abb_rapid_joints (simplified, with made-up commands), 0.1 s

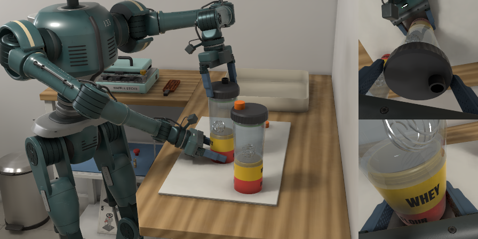R joints 72 -9 -123 76 -13 -45 -65, 477 219 30, 67 64 -38, 69 -72 0, 77. L joints 97 51 -86 109 -94 92 63, 476 220 249, 23 2 -97, -9 100 0, 110. Torso joints 466. Base. Camera 1564 -962 799, -68 63 -38, 68 73 -3
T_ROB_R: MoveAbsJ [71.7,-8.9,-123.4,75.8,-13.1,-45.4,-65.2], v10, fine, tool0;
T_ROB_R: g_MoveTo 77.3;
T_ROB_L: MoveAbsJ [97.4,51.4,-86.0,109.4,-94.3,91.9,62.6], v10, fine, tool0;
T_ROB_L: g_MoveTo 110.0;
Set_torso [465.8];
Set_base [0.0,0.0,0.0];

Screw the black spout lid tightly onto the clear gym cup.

T_ROB_R: MoveAbsJ [71.7,-8.9,-123.4,75.8,-13.2,-45.3,-65.1], v10, fine, tool0;
T_ROB_R: g_MoveTo 73.0;
T_ROB_L: MoveAbsJ [97.5,48.8,-86.2,106.4,-93.0,95.2,73.9], v150, fine, tool0;
Set_base [0.1,-0.1,0.0];
